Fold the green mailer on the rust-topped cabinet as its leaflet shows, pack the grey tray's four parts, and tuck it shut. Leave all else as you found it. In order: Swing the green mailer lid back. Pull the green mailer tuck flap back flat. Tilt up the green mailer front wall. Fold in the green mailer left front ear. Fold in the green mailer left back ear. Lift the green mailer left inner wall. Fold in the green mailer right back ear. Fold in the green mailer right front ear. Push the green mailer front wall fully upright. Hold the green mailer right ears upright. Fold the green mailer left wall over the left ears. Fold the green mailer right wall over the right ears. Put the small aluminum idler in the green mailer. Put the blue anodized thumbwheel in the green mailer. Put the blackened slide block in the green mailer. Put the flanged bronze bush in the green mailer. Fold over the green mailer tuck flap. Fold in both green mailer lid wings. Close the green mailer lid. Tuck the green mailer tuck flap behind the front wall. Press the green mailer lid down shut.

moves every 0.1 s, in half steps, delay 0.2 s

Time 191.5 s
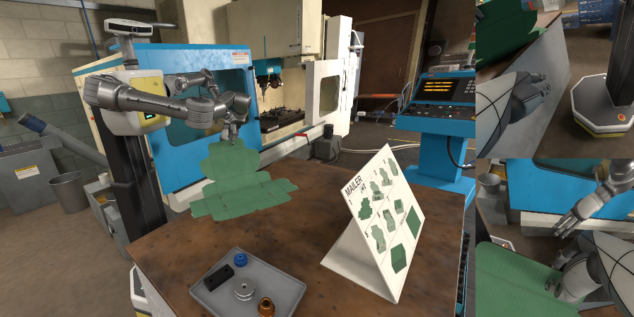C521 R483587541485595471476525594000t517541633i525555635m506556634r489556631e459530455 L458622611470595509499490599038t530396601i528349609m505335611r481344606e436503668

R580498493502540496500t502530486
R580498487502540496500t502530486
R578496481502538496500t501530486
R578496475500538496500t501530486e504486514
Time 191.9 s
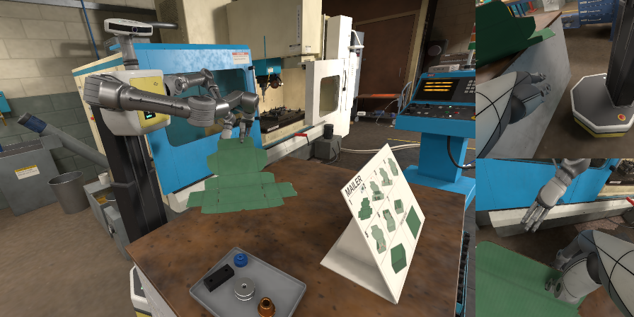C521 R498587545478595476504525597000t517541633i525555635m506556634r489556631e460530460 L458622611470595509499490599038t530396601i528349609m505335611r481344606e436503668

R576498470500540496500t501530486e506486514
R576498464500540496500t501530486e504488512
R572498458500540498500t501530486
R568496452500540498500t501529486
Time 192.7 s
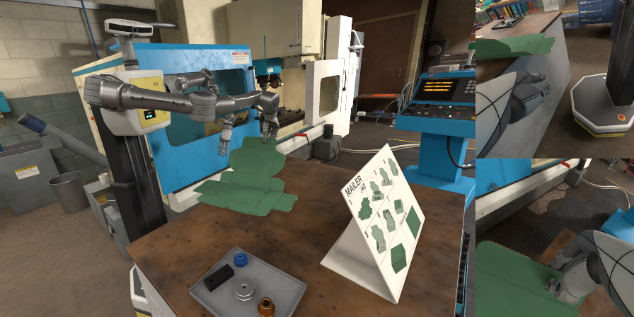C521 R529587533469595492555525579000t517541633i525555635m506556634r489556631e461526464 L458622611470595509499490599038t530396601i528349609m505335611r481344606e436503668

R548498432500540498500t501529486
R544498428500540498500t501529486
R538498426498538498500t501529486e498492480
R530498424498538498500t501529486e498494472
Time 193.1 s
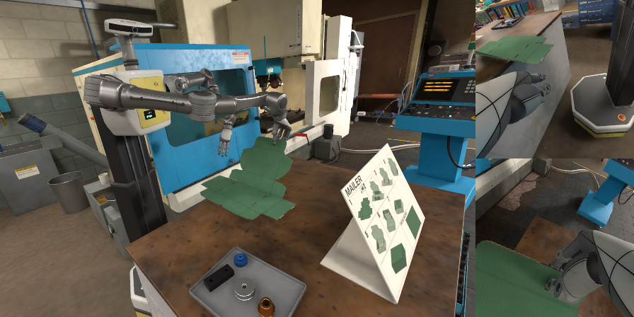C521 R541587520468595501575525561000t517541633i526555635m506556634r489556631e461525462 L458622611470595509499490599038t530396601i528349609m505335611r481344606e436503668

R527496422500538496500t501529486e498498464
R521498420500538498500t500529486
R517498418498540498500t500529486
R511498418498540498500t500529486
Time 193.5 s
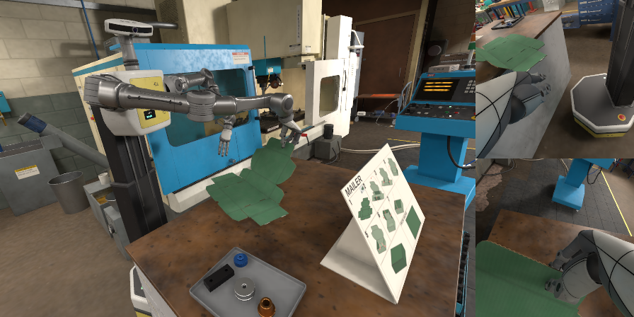C521 R549587505470595509589525538000t517541633i526555635m506556634r489556631e460524454 L458622612470595509499490599038t530396601i528349609m505335611r481344606e436503668

R505498418500538498500t500529486
R499498418500538498500t500529486
R493498418500538500500t500529486
R490498436498530500500t500529486
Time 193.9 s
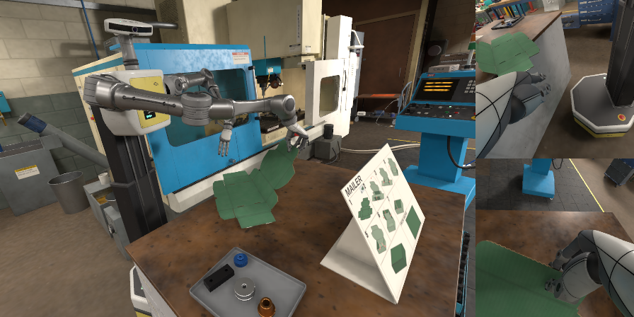C521 R552587489474595517596524511000t517541633i526555635m506556634r489556631e458525443 L458622611470595509499490599038t530396601i528349609m505335611r481344606e436503668

R492496468498516500500t500529486
R496498492t500529486
Rt500529486
Rt500529486
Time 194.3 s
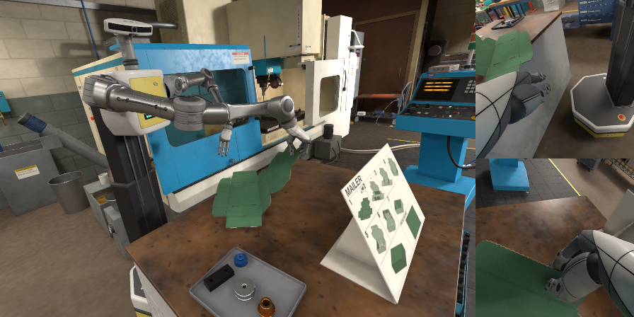C521 R552587476478595522596525490000t517541633i526555635m506556634r489556631e455527433 L458621611470595510499490599038t530396601i528349609m505335611r481344606e436503668

Rt500529486r500492496
R494498494500502498500t500529486
R488498476500508498500t500529486e496496482
R484498458500516500500t500529486
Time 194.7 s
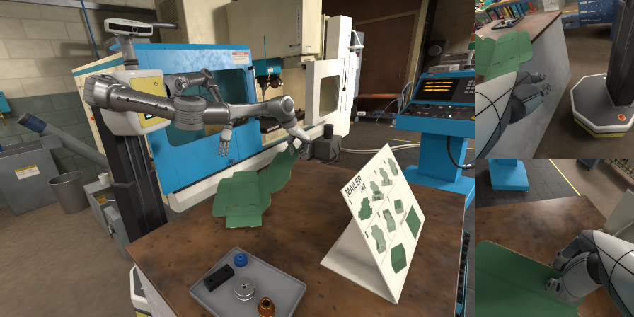C521 R552587476478595522596525490000t517541633i526555635m506556634r489556631e455526433 L458622612470595509499490599038t530396601i528349609m505335611r481344606e436503668

R480496446500522500500t500529486
R478498446500524500500t500529486
R476498448498522500500t500529486
R476500454498520500500t500529486
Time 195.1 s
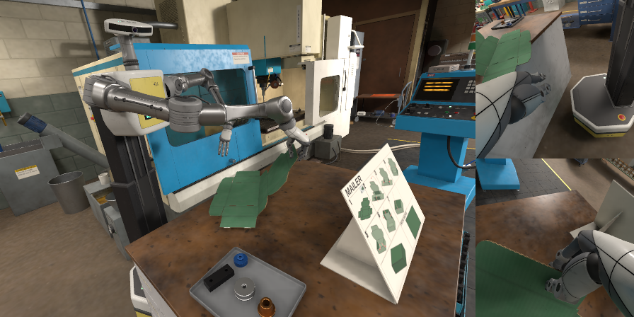C521 R550587469481595525595525481000t517541633i526555635m506556634r489556631e452526426 L458622611470595509499490599038t530396601i528349609m505335611r481344606e436503668

R484498470498512500500t500529486
R492498488500506500500t500529486
R496498498t499529486
Rt499529487
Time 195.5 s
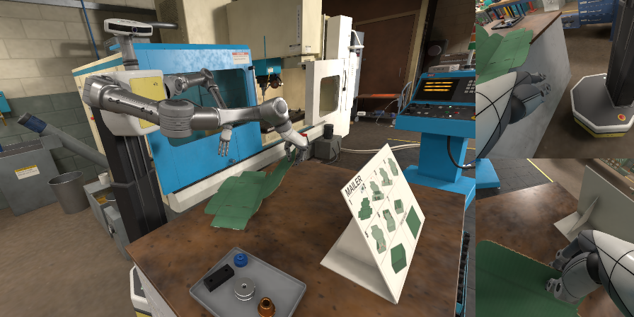C521 R546587460484595527591524468000t517541633i526555635m506556634r489556631e448527418 L458622611470595509499490599038t530396601i528349609m505335611r481344606e436503668

Rt499522491i496487494m500495497r500494497
Rt499508497i498496498m500498499r500498499
Rt500499500i501500500m500501500r500501500
Ri501500500
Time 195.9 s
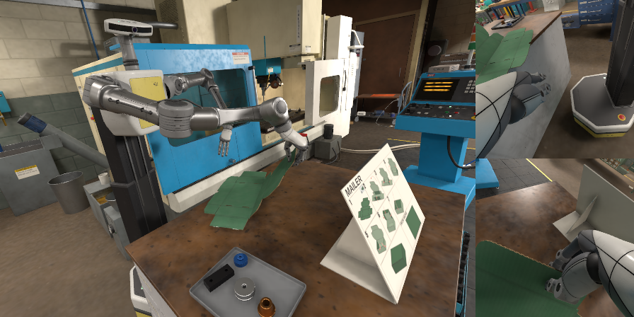C521 R546587460484595527591525467000t517541633i525555635m507556634r490556631e447527418 L458622611470595509499490599038t530396601i528349609m505335611r481344606e436503668

Ri500501500m500501500r500501500
Rt500500499m500501500
Rt500498500i500503500m500503500r500503500
Rt499493500i501510500m500508500r500509500
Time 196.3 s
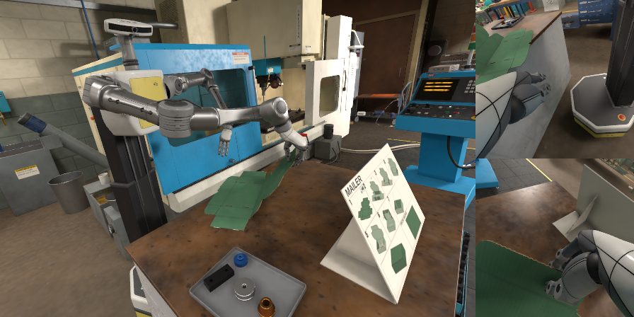C521 R546587460484595527591524467002t517539633i526557635m507558634r490558631e447527418 L458622611470595509499490599038t530396601i528349609m505335611r481344606e436503668

Rt498489501i500513500m500511501r500512500
Rt498489501i499513500m500513501r499513500
Rt498489500i499511500m500512500r499511500
Rt498490500i499511500m500512500r500511500
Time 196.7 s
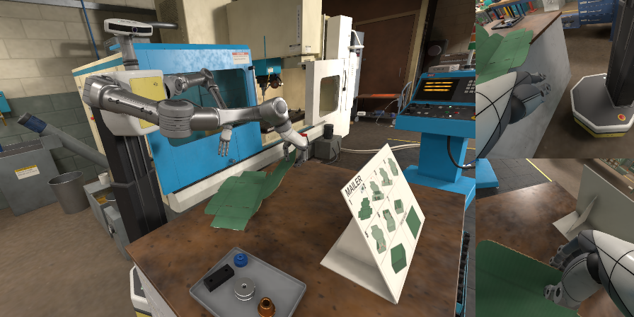C521 R546587460484595527591524467017t516532634i526566635m507565634r489566631e447527418 L458622611470595509499490599038t530396601i528349609m505335611r481344606e436503668

Rt498489500i499511500m500511500r500511500
Rt498489500i500511500m500511500r500511500
Rt498489500i500511500m500511500r500511500
Rt498489500i500511500m500511500r500511500
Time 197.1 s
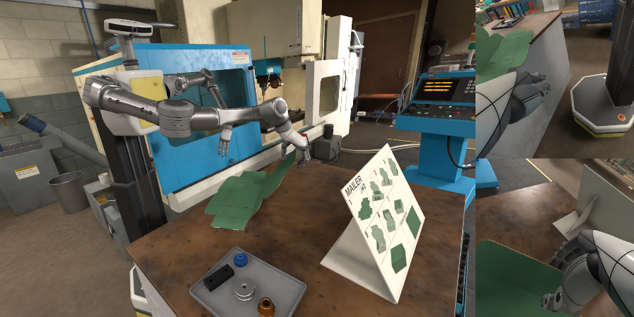C521 R546587460484595527591524467050t513517634i525583635m507583635r489583631e447527418 L458622611470595509499490599038t530396601i528349609m505335611r481344606e436503668

Rt498490500i500510500m500511500r500511500
Rt498490499i500510500m500510500r500511500
Rt499492499i500509500m500509500r500509500
Rt499495500
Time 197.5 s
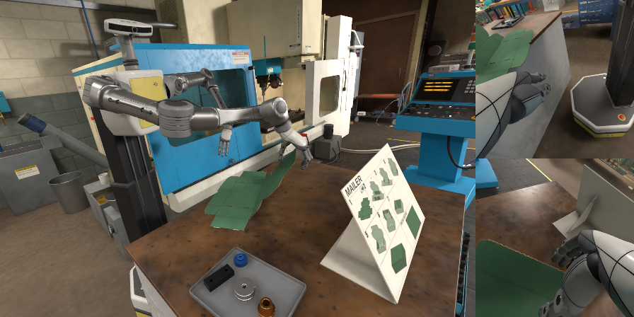C521 R546587460484595527591524467075t511505634i525595635m507596635r489596631e447527418 L458622611470595509499490599038t530396601i528349609m505335611r481344606e436503668

Rt500499500i500502500
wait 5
R498492498 L496498496
R504458488 L492504478498498496500
R504422480 L486510460494496492500
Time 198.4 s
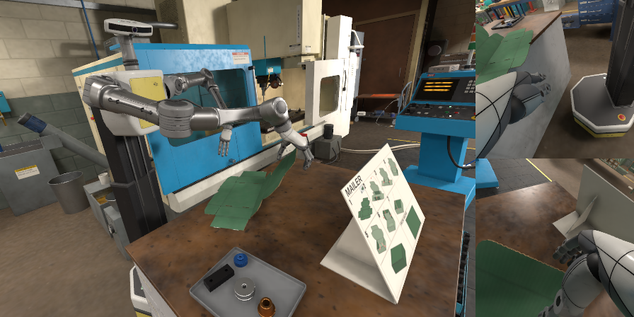C521 R546587460484595527591524467090t510498633i525604635m507604635r489605631e447527418 L458622611470595509499490599038t530396601i528349609m505335611r481344606e436503668

R474416490e490454470 L482512452492494492500
R440436508500496500500e476466454 L482510450492494492500
R434472516498484496500 L482512448492494490500
R446506516498472494500 L482512448492492490500
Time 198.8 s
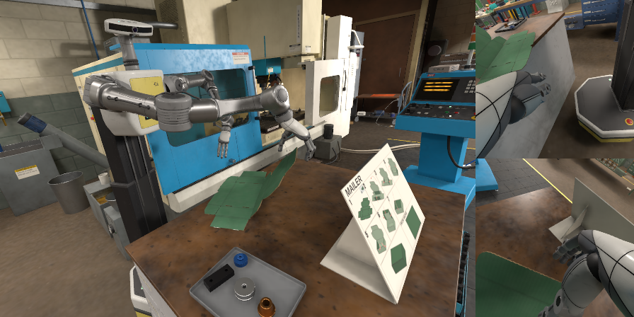C521 R545575458485595527591524467090t510498633i525604635m507604635r489605631e447521415 L456624605473596506496493600038t530396601i528349609m505335611r481344606e436505668

R456526518496466494500 L484512448492492490500
R460530518496464494500 L484514450492494492500
R460528518498464492500 L482514450492494492500
R456526516498464492500 L480512448492494490500
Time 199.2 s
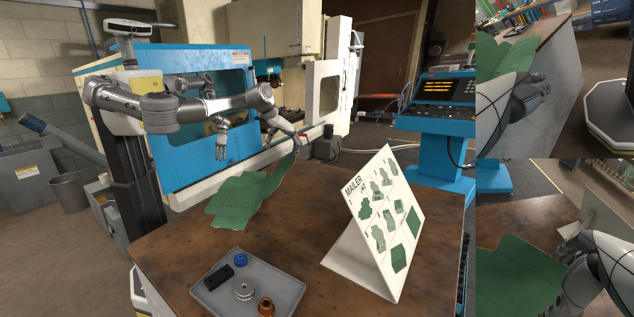C521 R534574461485596522596519482090t510498633i525604635m507604635r489605631e441521406 L453627594479598499490499600038t530396601i528349609m505335611r481344606e435511669

R454526516498464492500 L480510446490494490500
R456526516498464492500 L480512448490494490500
R458528516498464492500 L482514450492492490500
R460528516496464492500 L482514450492492490500
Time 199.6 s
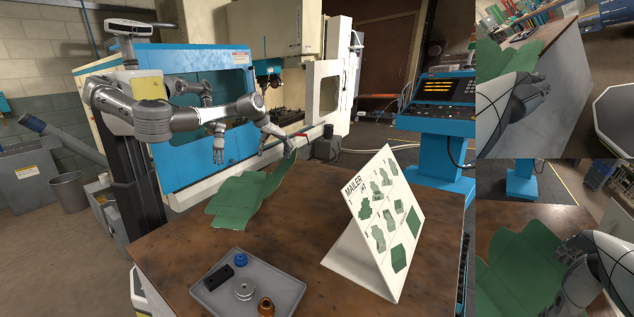C521 R526580465486598515599513508090t510498633i525604635m507604635r489605631e435526401 L450629583485599493486505599038t530396601i528349609m505335611r481344606e430522670

R458528516496464492500 L482514450492494490500
R458526516498464494500e484504486 L482514450492494490500
R456526516498464494500e486502488 L484512450492494492500
R456528514498464492500e488504490 L484512450492492492500
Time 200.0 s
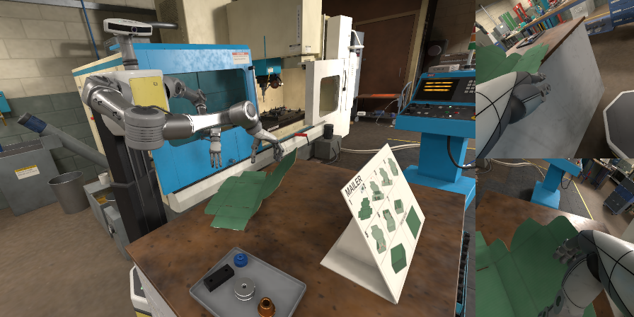C521 R519586468488599510595508530090t510498633i525604635m507604635r489605631e431529398 L448632573491599487482511598038t530396601i528349609m505335611r481344606e418538669

R458528514498464492500 L484512450492492490500
R458528516496464492500 L480514450494494490500
R458526516496464492500 L482512448492494490500
R458528516498466492500 L482512448492494492500
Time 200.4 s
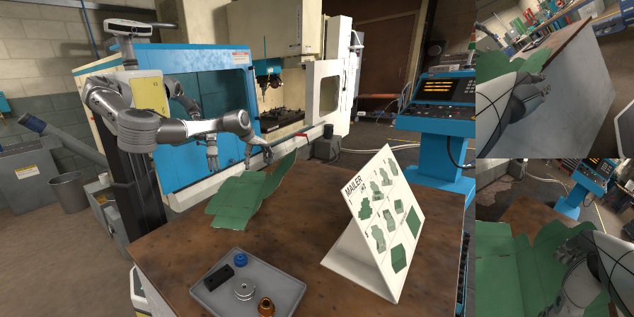C521 R509593471493600504582504557090t510498633i525604635m507604635r489605631e427530395 L445636561498598481478518596038t530396601i528349609m505335611r481344606e405554665

R460530514498466492500 L482514450492494492500
R462540514498470494500 L484516452492494492500
R472564510498482496500 L494526460
R482590506 L504538470498498498500
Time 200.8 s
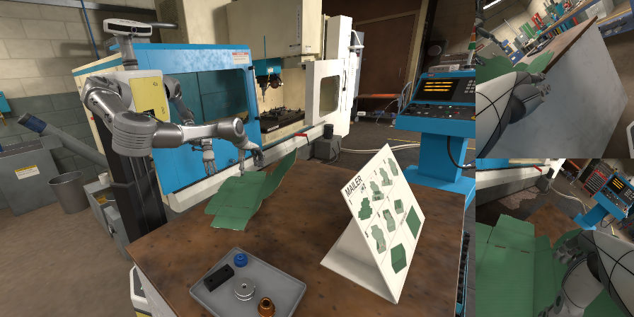C521 R501599475499600500565501576090t510498633i525604635m507604635r489605631e425531394 L442639551505597476475525594038t530396601i528349609m505335611r481344606e393566657

R490604502 L510546476
R492598502 L510544478
R492560500500500500500 L506526486
R494520500
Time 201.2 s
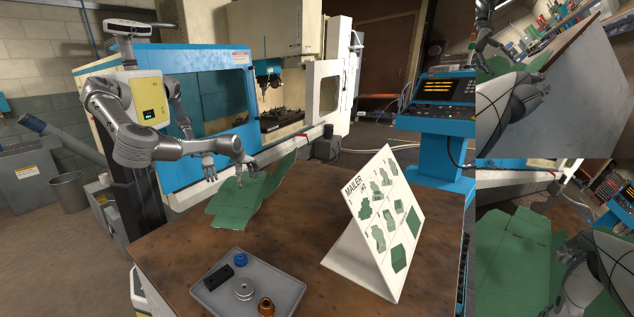C521 R497613476500600499559500581090t510498633i525604635m507604635r489605631e423541396 L442645544507596474474527593038t530396601i528349609m505335611r481344606e391575649

hold
L496498502
hold
hold
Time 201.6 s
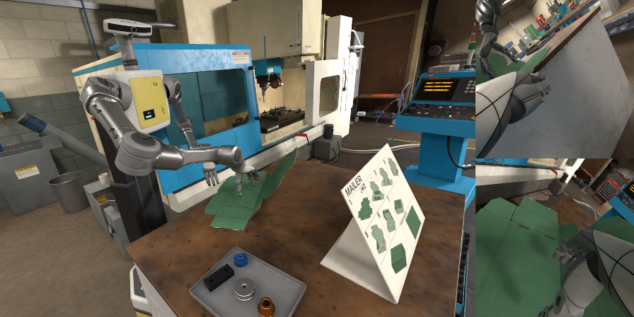C521 R496624476500600499558501581090t510498633i525604635m507604635r489605631e422546398 L443650542507596474474527593038t530396601i528349609m505335611r481344606e392577647

R502498500 L502500500
R502498500 L502500502
L500500502
hold
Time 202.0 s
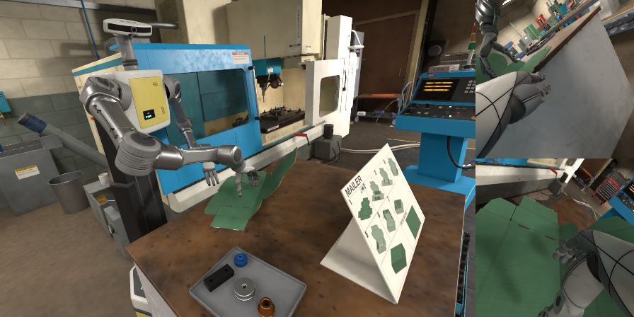C521 R497624476500600499559501581090t510498633i525604635m507604635r489605631e422546398 L443650542507596474474527593038t530396601i528349609m505335611r481344606e392577647

hold
R494526504 L498504498
R492550506500502500500 L500510496
R494546504 L500512496500500498500
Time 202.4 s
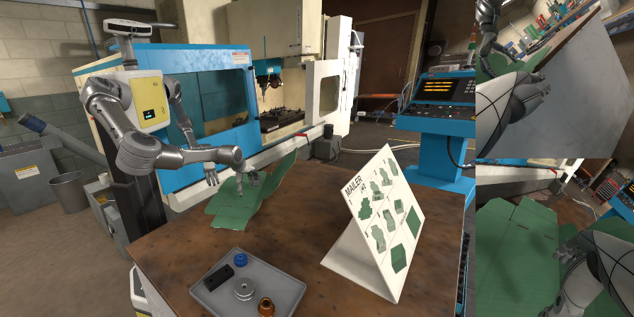C521 R497624476500600499559501581090t510498633i525604635m507604635r489605631e423546398 L444650542507596474474527593038t530396601i528349609m505335611r481344606e392577647

R496528500 L500512498
R496518500 L500512498
R496516500 L500510496
R496516498m500500501 L500506498
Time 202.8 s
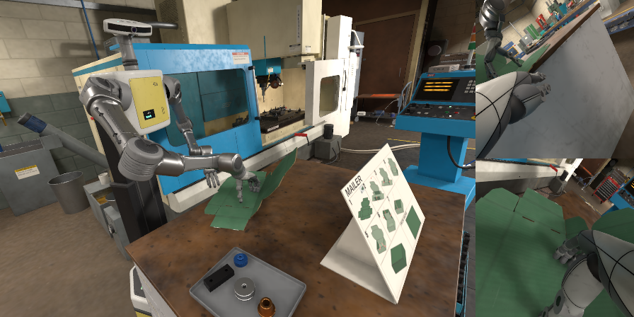C521 R496633477500600500559500581090t510498633i525604635m507604635r489605631e422551401 L444653541508596474474528593038t530396601i528349609m505335611r481344606e392578646

R496514498
Rm500501502
L500500498
Rt500501501i500501500m500502502 L502500494
L512500474
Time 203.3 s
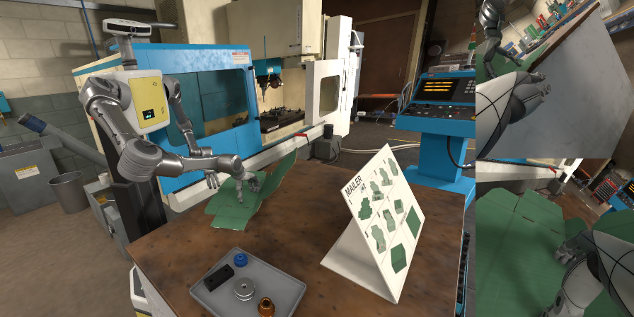C521 R497633477501600500559499581090t510497633i525604635m507603634r489605631e421552401 L444654541508596474474528593038t530396601i528349609m505335611r481344606e393579645

Rm500503502 L524498452
L530498440500502502500
Rm500504502 L530496442
R496516496498500504500 L518486464
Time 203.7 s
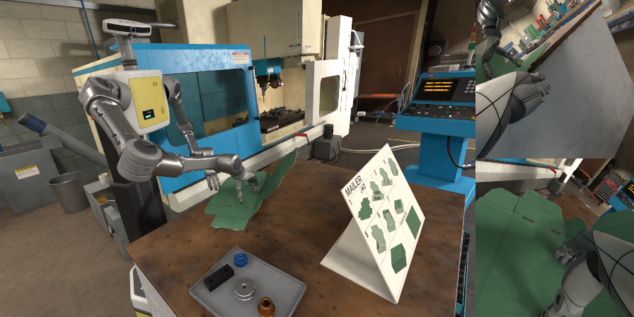C521 R497633477502600500559499580090t510497634i525605635m506603635r489605631e421553401 L446654538508596473474528593038t530396601i528349609m505335611r481344606e395583641

L506474488
Rm500505502 L502466498500502500500r499499498
Rt500501500 L504466500500506500500r498498497
L506464498498510500500
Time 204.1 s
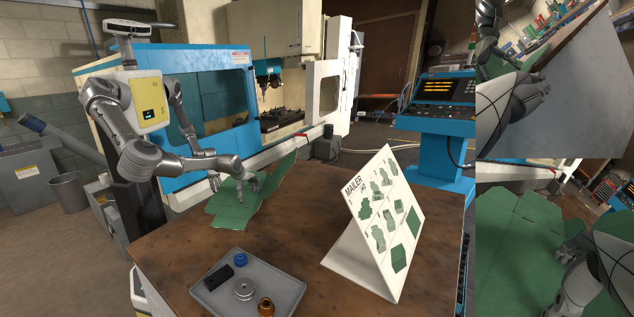C521 R497633477502600501559498580090t510498634i525605635m507603635r489605631e421553401 L451652528507596474475527593038t530396601i528349609m505335611r482345607e399587636

Rm499506501 L510464498498510500500
Rt500501500 L518464492498514500500r498495495
Rm499507501 L528464486498518500500r498495494
L534464482500520500500r497494493
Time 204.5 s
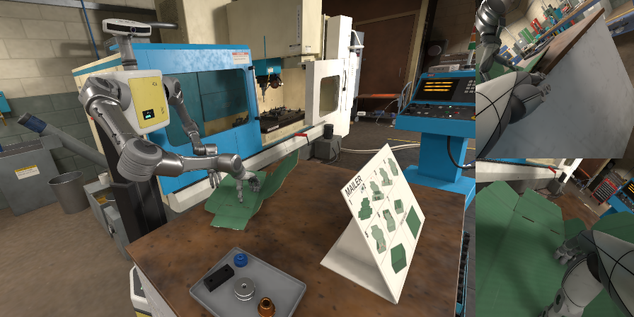C521 R497632477501600500559499580090t510497634i525605635m507602636r489605631e421552401 L452646528505596474480527594038t530396601i528349609m505335611r482347609e406584640

L536466482500520500500
Rt500501500m499507500 L540470484502518500500r496495493
L544474486504516500500
Rm499508500 L544476486504516502500
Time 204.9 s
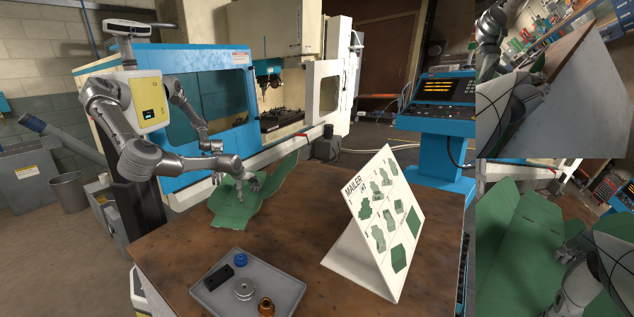C521 R497633477501600501559499581090t510498634i525605635m507603636r489605631e421552401 L456640526502596474491527596038t530396601i528349609m505335611r482344606e424579641

L544478486506516502500
Rm500507501 L548482488510514500500e576470476
L548488490512512500500r495496496
L550490492516510498500r494497496
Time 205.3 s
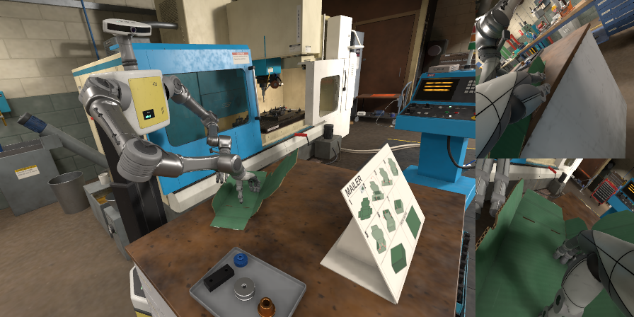C521 R497633477501600501559499581090t510498634i525605635m506604635r489605631e421552401 L466635523499597477505523597038t530396601i528349609m505335611r482343604e443572639

Rm500507501 L550492492518508498500r494499498
L550494492520508498500r494499497
L546496494520508500500r493499499
Rm500508501 L532498498514504500500
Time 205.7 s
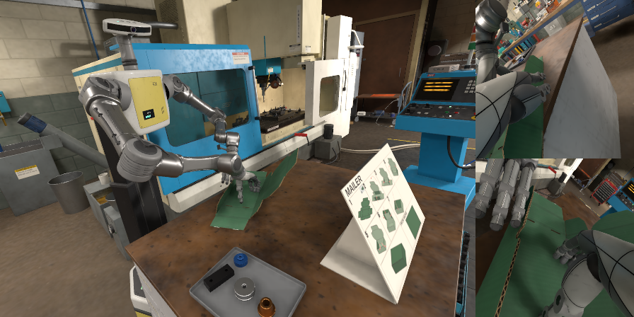C521 R497633477501600500559499581090t510498634i525605635m506604635r489605631e421552401 L474633522499599486514514598038t530396601i528348609m505335611r483341602e456567633

L510496504r493499498
L482490534498494502500r493499497
Rt500499499 L464484568494490502500r494500499
L457490590498494500500r497502502
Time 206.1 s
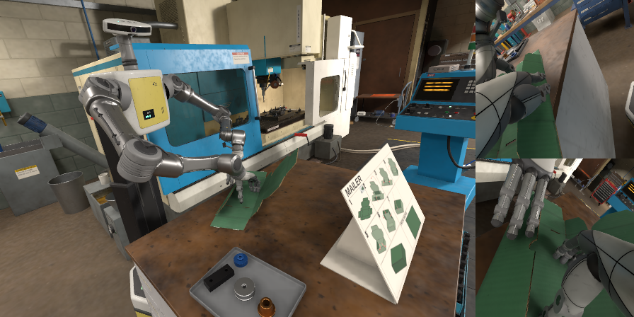C521 R497633477501600501559499580090t510499634i525605635m506604635r489605631e421552401 L481632522499600496520504598038t530396601i528348609m505335611r480340601e463563628

Rt500499500 L463500594504500500500r498503502
L477508594506506500500r500503503
L489510596506512500500r500504504
Rt500499500 L501512598508516500500r502503504
